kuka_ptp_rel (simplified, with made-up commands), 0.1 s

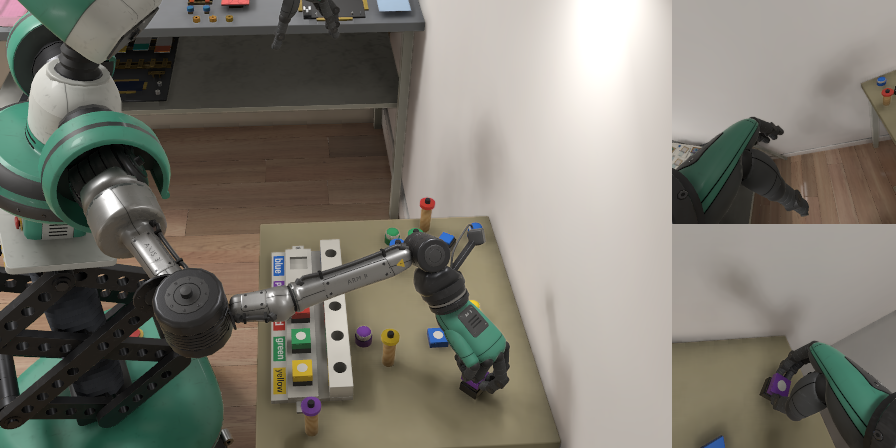R joints 42 83 -19 83 48 -80 66, 512 -660 43, 1 -2 -100, 36 -93 2, 25, tips 15 26 124, 23 65 125, 6 66 125, -10 42 56, -22 41 51. L joints 135 21 -79 95 83 -98 73, 513 -16 287, 0 0 -100, -100 0 0, 96, tips 15 12 123, 21 -106 124, 4 -106 125, -13 -107 122, -28 -104 102. Torso joints 130. Base. Camera 27 -1178 960, 32 67 -67, 91 -42 1

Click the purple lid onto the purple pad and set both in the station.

R: PTP_REL {A1 -0.35, A2 -0.18, A3 -0.16, A4 -0.11, A5 -0.18, A6 0.44, A7 0.29}
R: GRIP(9.0)
R: SET_thumb({thumb_x 0.1, thumb_y 1.3, thumb_z 0.0})
R: SET_ring({ring_x 0.4, ring_y 1.3, ring_z -0.1})
